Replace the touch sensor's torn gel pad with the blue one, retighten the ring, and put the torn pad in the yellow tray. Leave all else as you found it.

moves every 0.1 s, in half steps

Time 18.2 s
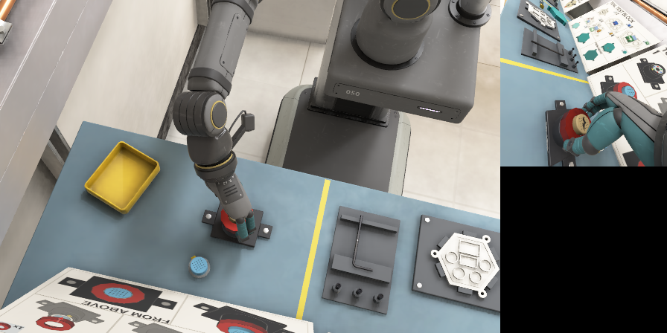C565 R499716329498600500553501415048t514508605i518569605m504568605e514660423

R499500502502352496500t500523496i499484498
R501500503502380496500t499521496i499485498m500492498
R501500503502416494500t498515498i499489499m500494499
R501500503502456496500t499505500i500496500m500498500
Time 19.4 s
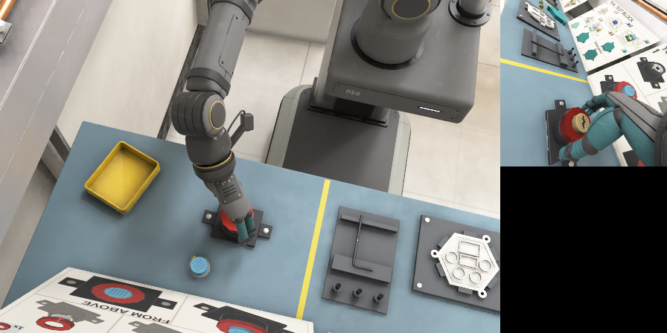C565 R499716329498600502533502406071t514498605i518582605m503581606e514660423

R504504500497650497500t499500500i500498500
R504504502496642498500
R501502503498630499500
R497496501497622501500
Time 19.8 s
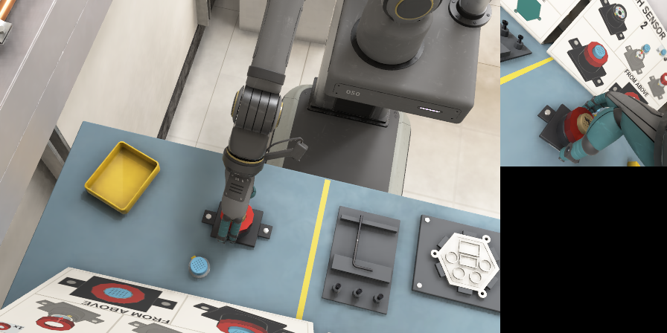C565 R500718330501600502456503410069t513498605i518580605m503580606e531634419

R496490498497622501500
R494486498497624503500e600470414
R495486496496632505500e560500426
R494490498498642506500
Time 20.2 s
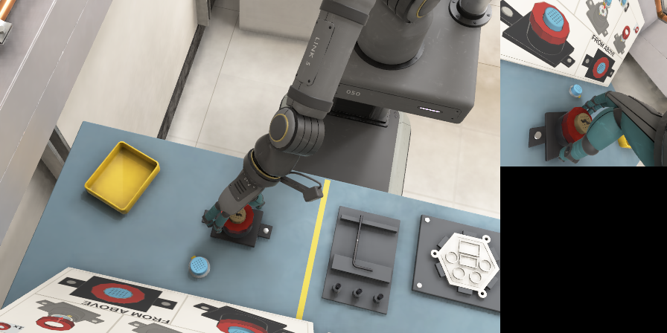C565 R499716330502600500408502461069t513498605i518580605m503580606e550626403

R497494497500650504500
R499496497501654503500
R501498498501654503500
R503500499502652501500
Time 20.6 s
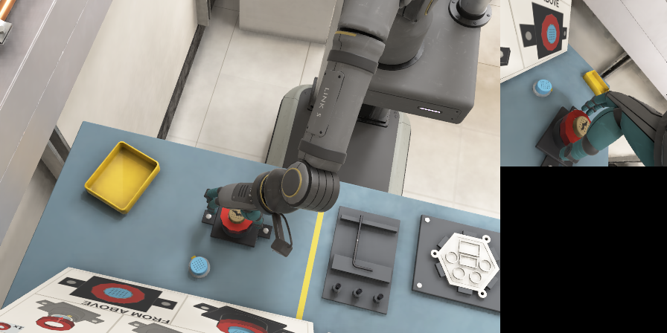C565 R499716329500600499411501546069t513498605i518580605m503580606e550635389

R504500500502640501500
R504500500503622499500t500502500i500498500m500498500
R504500502503582499500t500507500i500493500m500493500
R502500501503544499500t500511500i500489500m500489500
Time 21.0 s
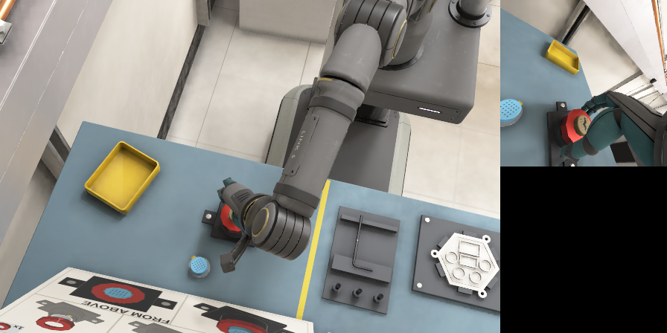C565 R499716329500600500457500590061t513502605i518575605m503576606e546652377

Rt500511500i500489500m500488500
R500500500500504500500t500503500i500498500m500499500
Rt500514499i499492500m500498499
Rt502529495i499482498m500493498
Rt503539490i499474495m500488497
hold
